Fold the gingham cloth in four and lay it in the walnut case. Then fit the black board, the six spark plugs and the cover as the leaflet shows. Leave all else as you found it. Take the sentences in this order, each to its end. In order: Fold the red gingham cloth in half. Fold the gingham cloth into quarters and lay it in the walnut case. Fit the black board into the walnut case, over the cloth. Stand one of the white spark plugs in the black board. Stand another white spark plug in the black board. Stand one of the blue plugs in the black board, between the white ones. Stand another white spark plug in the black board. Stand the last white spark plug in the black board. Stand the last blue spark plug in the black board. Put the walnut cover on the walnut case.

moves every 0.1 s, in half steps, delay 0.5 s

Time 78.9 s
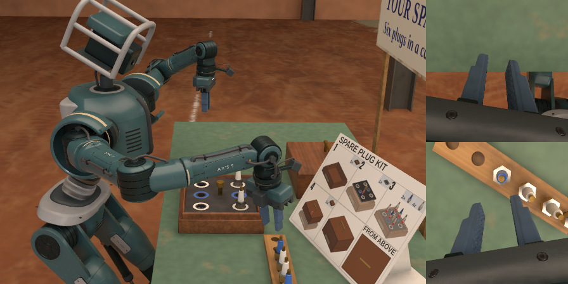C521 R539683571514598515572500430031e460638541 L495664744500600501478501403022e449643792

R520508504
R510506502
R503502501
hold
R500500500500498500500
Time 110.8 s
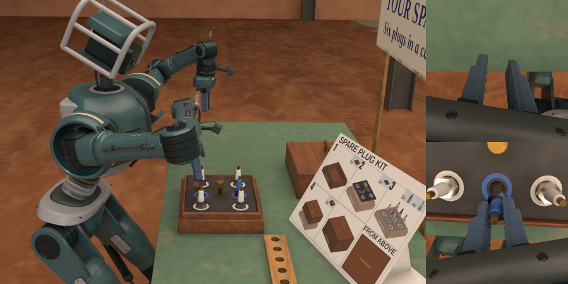C521 R491685647520598506528501404015e482628568 L495664744500600501478501403022e449643792

R500526500
R502524499
R502514499
hold
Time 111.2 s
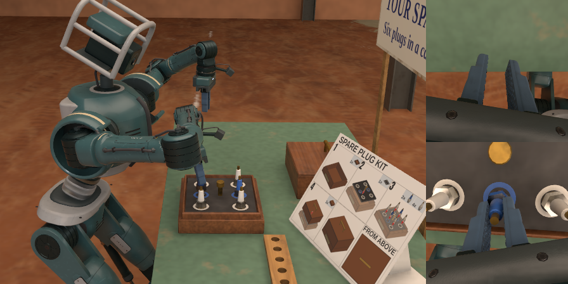C521 R493691648521597509528503404015e483632568 L495664744500600501478501403022e449643792

hold
R500506500500500500516
R500500500
hold
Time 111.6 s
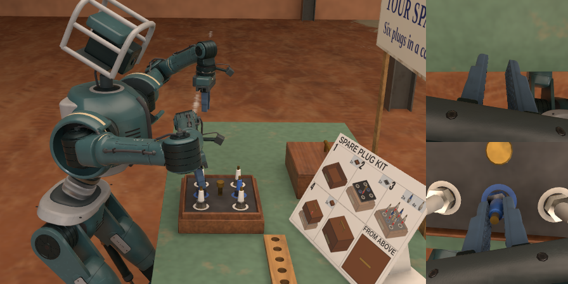C521 R493693648521597509528503404015e483633568 L495664744500600501478501403022e449642792

R500496500
hold
hold
hold
hold
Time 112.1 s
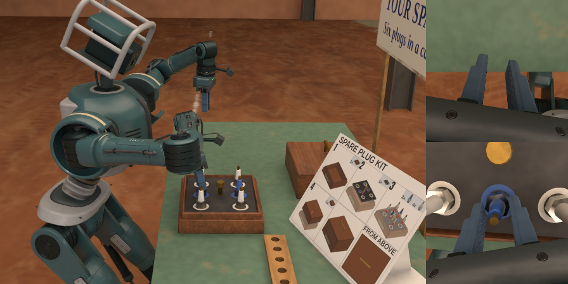C521 R493694648521597509528503404031e483633568 L495664744500600501478501403022e449643792

R500488500 L512500496502504499512
R497478499 L521502494502508499500
R497478499 L521502494502508499500
R499482498 L519502493502508499500
R499484498 L519500493502508499500
R499484498 L519500493503508501500
